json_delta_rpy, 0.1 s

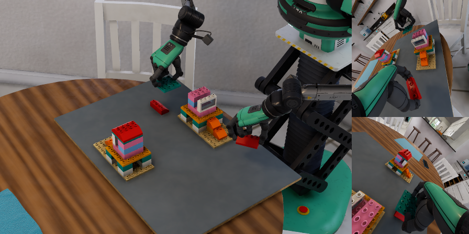R 536 -131 135, 0 0 -100, 100 5 0, 30, tips 16 16 108, 16 78 108, 6 44 63, -10 42 56, -22 41 51. L 471 185 102, -1 0 -100, -54 84 1, 59, tips 15 -9 124, 23 -83 125, 6 -84 126, -10 -43 56, -22 -42 51. Base. Camera 1376 1079 1162, -46 -64 -62, -81 58 1

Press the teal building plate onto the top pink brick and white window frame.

{"right": {"position": {"x": -15.9, "y": 20.5, "z": 4.7}, "rotation": {"roll": 0.0, "pitch": 0.0, "yaw": -0.5}, "grip": 0.15}, "left": {"grip": 0.46, "thumb": {"thumb_x": -0.5, "thumb_y": 1.0, "thumb_z": 0.0}, "index": {"index_x": 0.1, "index_y": -1.2, "index_z": 0.1}}}
